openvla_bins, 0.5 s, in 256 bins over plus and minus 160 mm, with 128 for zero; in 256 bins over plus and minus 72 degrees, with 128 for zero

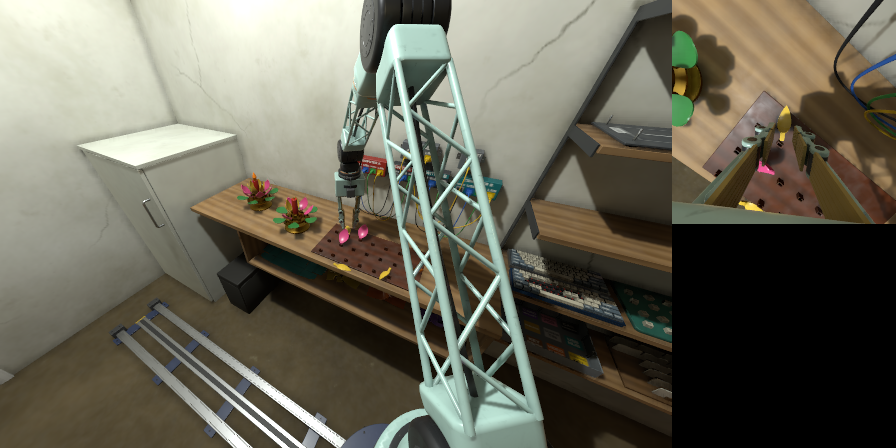R 59 -4 1043, 2 80 60, 100 -5 3, 36. Base. Head -20 37. Camera 682, 0 -80 -60

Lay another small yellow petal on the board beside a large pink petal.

128 145 140 128 128 128 52 128 128 128 128 128
